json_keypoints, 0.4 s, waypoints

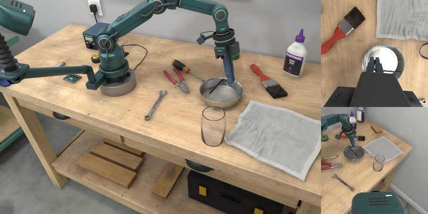R 434 46 69, 21 -5 -98, -23 -97 0, 4. Camera 557 -785 640, -34 70 -63, 93 36 -10
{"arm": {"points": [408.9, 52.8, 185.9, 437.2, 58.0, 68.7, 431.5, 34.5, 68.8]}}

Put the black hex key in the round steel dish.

{"arm": {"points": [406.4, 57.5, 148.4, 432.3, 61.0, 30.9, 427.3, 41.6, 30.9]}}
